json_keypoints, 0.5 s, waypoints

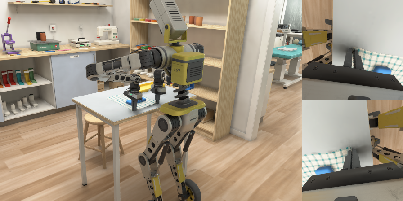R 243 -67 13, 2 0 -100, -100 1 -2, 2. L 241 145 13, 2 0 -100, 100 -2 2, 6. Base. Camera -1000 1110 651, 70 -63 -34, -66 -75 3
{"right": {"points": [240.9, -67.3, 133.0, 254.4, -67.3, 13.2, 232.6, -67.1, 12.8]}, "left": {"points": [238.9, 144.4, 133.0, 254.7, 144.5, 13.3, 228.2, 145.0, 12.8]}, "base": [0.0, 0.0, 0.000]}

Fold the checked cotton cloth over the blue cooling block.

{"right": {"points": [247.8, -67.9, 150.5, 257.4, -68.1, 30.5, 237.4, -67.9, 30.6]}, "left": {"points": [245.9, 145.0, 150.0, 255.8, 145.2, 30.0, 234.9, 145.5, 30.1]}}
